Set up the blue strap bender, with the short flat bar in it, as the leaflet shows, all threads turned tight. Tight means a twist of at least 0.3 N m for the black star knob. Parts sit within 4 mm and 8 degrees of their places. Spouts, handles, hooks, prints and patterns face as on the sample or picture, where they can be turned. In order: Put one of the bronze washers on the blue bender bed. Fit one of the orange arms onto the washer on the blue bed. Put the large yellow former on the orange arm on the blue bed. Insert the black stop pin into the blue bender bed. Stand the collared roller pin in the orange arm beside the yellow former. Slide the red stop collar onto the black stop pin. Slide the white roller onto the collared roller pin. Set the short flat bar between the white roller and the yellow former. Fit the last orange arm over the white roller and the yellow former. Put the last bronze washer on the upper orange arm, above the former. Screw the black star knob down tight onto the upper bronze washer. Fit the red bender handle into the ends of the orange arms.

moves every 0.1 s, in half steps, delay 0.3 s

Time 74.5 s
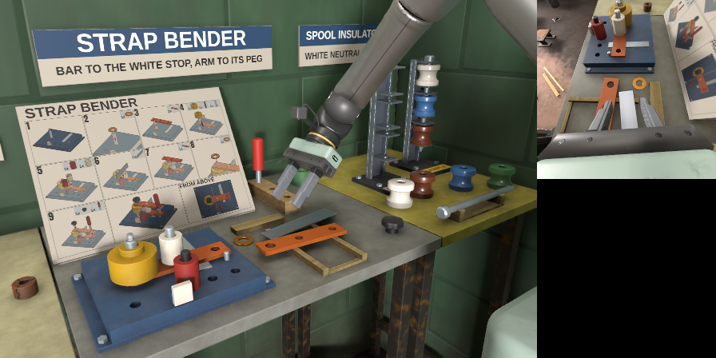C519 R507586448446573457437500578049e577481421

hold
R500502500
hold
hold
hold
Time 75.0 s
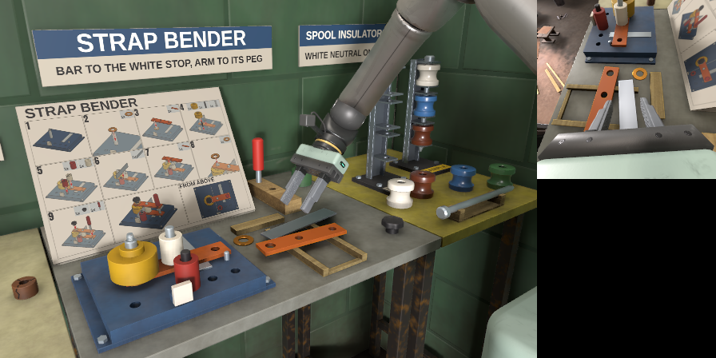C519 R511590451447572455435500576049e577484424

R490508490500500500495
R479520483
R478536482
R485544487
R491540492
R498526497
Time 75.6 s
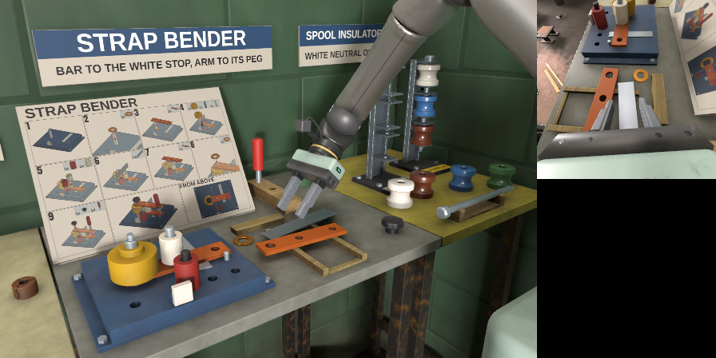C519 R508593449448572455435500576044e576485424

R500512500
hold
hold
R500500500
R500500500500500500460
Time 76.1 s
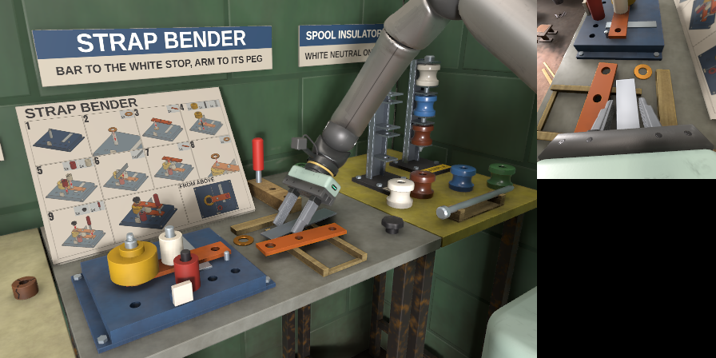C519 R506601447447572455435500576044e573490427

R500500500500500500460
R500500500500500500463
hold
R500498500
R500488500
R499476498500502500500
R487466493500508500500
